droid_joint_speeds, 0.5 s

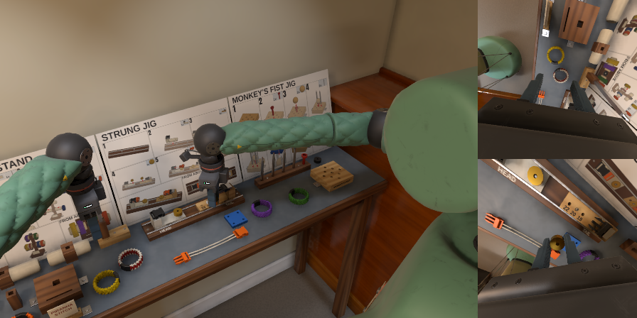R joints 69 40 -76 107 -106 94 26, 745 -129 96, 1 0 -100, 61 -79 0, 26. L joints 83 48 -82 107 -94 94 -42, 761 212 203, 0 0 -100, 98 -18 0, 54. Torso joints 697. Camera 25 376 871, 62 -52 -58, -65 -76 -2

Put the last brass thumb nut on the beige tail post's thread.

[0.11, -0.02, -0.07, -0.13, 0.07, -0.04, -1.45, 0.86, 0.00, 0.00, 0.00, 0.00, 0.00, 0.00, 0.00, 0.51, 0.000]
